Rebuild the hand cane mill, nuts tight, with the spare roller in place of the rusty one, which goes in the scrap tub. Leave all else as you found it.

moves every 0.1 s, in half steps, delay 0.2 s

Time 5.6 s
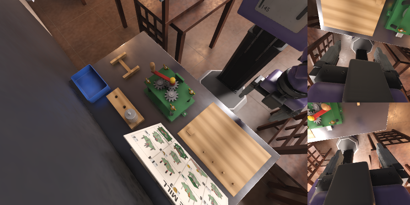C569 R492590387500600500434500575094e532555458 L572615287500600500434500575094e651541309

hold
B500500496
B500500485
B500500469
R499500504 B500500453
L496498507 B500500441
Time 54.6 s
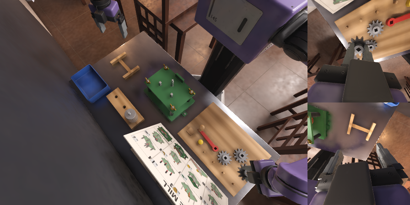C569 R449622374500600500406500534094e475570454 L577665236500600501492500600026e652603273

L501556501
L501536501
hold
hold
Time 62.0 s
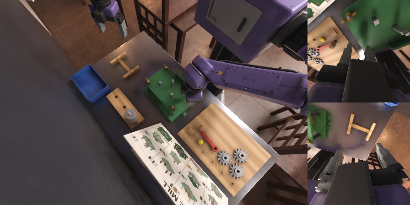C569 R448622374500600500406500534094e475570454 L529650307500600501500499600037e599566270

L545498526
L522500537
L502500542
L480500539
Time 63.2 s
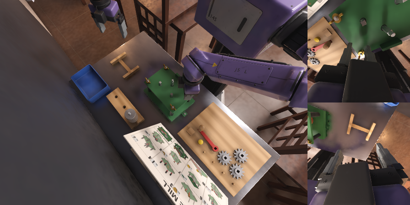C569 R448622374500600500406500534094e475570454 L524650312501600501501499600037e592564273

L534500466e547512482
L548500481
L554500495
L542500503
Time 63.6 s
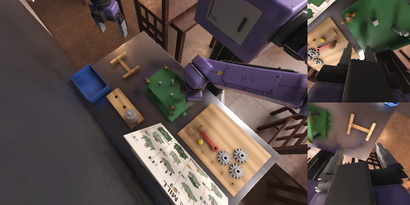C569 R448622374500600500406500534094e475570454 L528650307500600501500499600037e599566270

hold
hold
hold
hold
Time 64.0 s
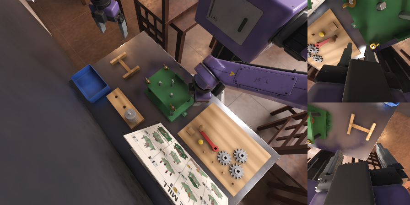C569 R449622374500600500406500534094e475570454 L534650307499600500500500600036e603566269

hold
L515500510
L527500521
L524500533
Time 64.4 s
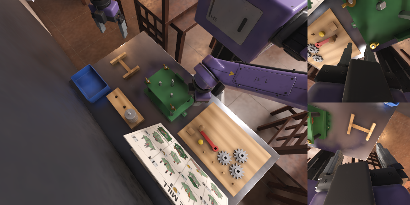C569 R449622374500600500406500534094e475570454 L534650307500600500500500600036e603566269

L510498538
L488498540e465492510
L467498535e452494511
L450498524e446498514
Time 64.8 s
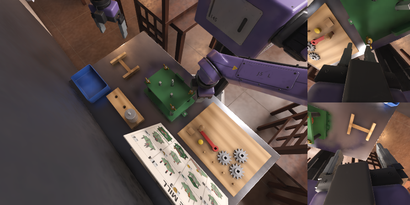C569 R449622374500600500406500534094e475570454 L536650313500600500500500600036e602564271

L441498508e449500514
L442500490e460506508
L452500477e476508501
L473500464
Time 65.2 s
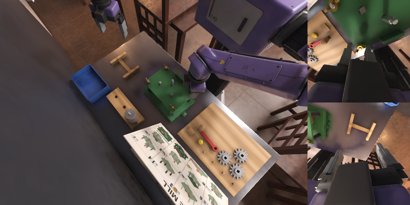C569 R448622374500600500406500534094e475570454 L528650315500600500500500600037e593564273

L492500460
L514500461
L531500466
L547500476
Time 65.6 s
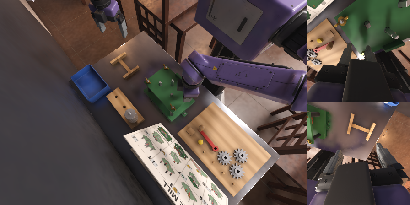C569 R449622374500600500406500534094e475570454 L525650309500600501500499600037e594565272

L558500491
L558500508e547504490
L552498522e533502496
L534498534e510496501
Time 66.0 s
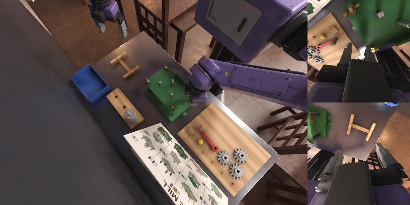C569 R448622374500600500406500534094e475570454 L533650307499600500500500600036e603566269

L511500540e487490507
L487500541e463486511
L470500538e449488514
L453498526e445492515
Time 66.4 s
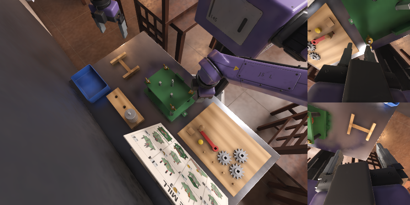C569 R449622374500600500406500534094e475570454 L536650312500600500500500600036e602565270

L443500511
L444500491
L455500480
L482500487
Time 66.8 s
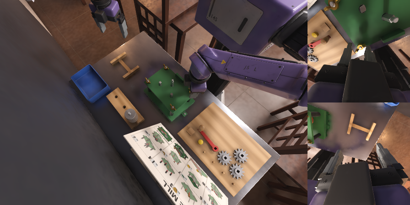C569 R449622374500600500406500534094e475570454 L528650315500600500500500600037e593564273

L507500501
L524500516
L531502520
L525510517e507504496
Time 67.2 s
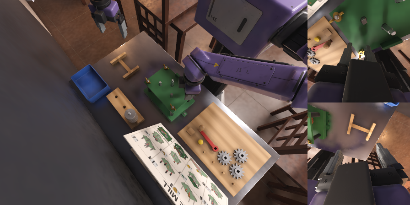C569 R449622374500600500406500534094e475570454 L527650314500600500501500600037e593563273

L517518511
L507516507
hold
L501502501
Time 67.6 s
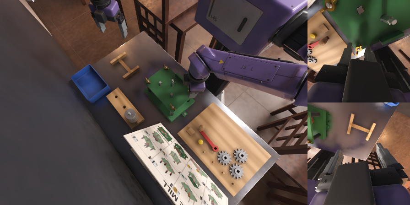C569 R449622374500600500406500534094e475570454 L530652317500600500500500600037e594564272

hold
hold
hold
L500500500500500500464
hold
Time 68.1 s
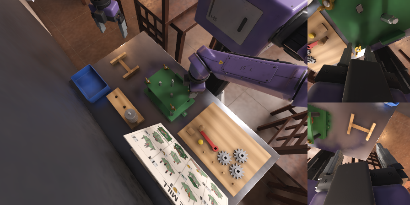C569 R449622374500600500406500534094e475570454 L531652317500600500500500600037e594564272

L500500500
hold
hold
hold
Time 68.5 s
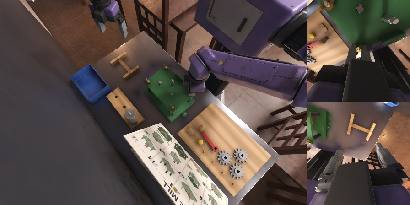C569 R449622374500600500406500534094e475570454 L531652317500600500500500600017e594564272

L500492500
L500476500
L504458496
L511444489
L529448472500504500500e559494492
L551464447500510500500e588518478
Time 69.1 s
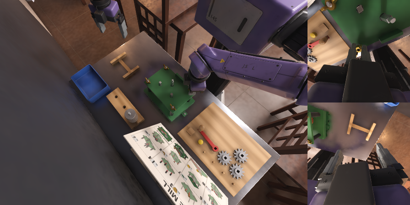C569 R448622374500600500406500534094e475570454 L531648317500600500500500600017e597562273

L571486424500516500500e612542468
L584502409499520499500e628560470
L583524410499522499500
L576554420499524499500
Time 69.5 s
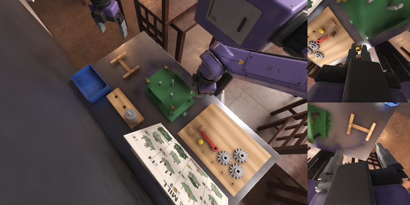C569 R448622374500600500406500534094e475570454 L539642307499600501507499600017e615567268

L558584440499524499500
L538608462499522499500
L520622480499520499500
L507628493499520499500e473540484
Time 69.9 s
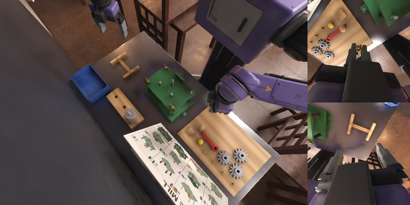C569 R449622374500600500406500534094e475570454 L551651294499600501520500598017e629580265

L503618500499518499500e465536484
L501598501499516501500e466530488
L501574501e473522493
L501554501e483514494
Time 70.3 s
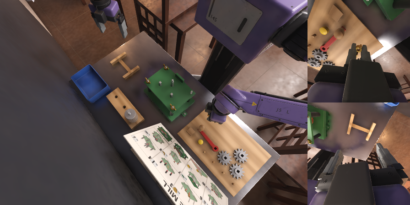C569 R448622374500600500406500534094e475570454 L553672292501600500531500595017e624586263

L501536501e486510497
L500518500500502500500e493508499
L500508500e499504499
hold
